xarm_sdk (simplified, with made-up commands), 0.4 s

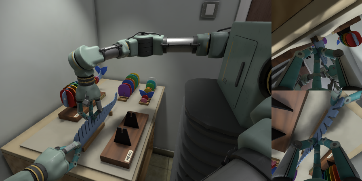R 566 14 111, 0 0 -100, 100 -1 0, 0, tips 0 -10 146, 6 5 145, -5 5 145. L 559 134 57, 0 -93 -36, 100 0 0, 0, tips 0 12 146, 5 -2 145, -5 -3 145. Base. Camera 252 441 472, 25 -86 -43, -96 -29 1
right.set_servo_cartesian([566.0, 14.3, 110.7, -180.0, 0.0, 89.6])
right.set_gripper_position(0)
right.move_thumb(0.0, -9.7, 146.2)
right.move_index(6.0, 4.6, 145.2)
right.move_middle(-4.9, 4.6, 145.3)
left.set_servo_cartesian([559.1, 133.6, 56.9, 180.0, 69.0, 89.8])
left.set_gripper_position(0)
left.move_thumb(0.0, 12.1, 145.6)
left.move_index(5.1, -2.4, 145.4)
left.move_middle(-5.4, -2.5, 145.4)
base.move(0.0, 0.0, 0.0)

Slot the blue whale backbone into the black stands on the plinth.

right.set_servo_cartesian([560.5, 13.3, 151.0, -180.0, 0.0, 89.6])
right.set_gripper_position(150)
right.move_thumb(0.0, 15.0, 129.5)
right.move_index(-20.2, -11.5, 122.1)
right.move_middle(20.5, -13.0, 121.9)
left.set_servo_cartesian([553.1, 133.8, 95.8, 179.9, 69.0, 89.8])
left.set_gripper_position(150)
left.move_thumb(0.0, -10.7, 131.2)
left.move_index(-22.1, 13.0, 120.3)
left.move_middle(21.9, 12.8, 120.3)
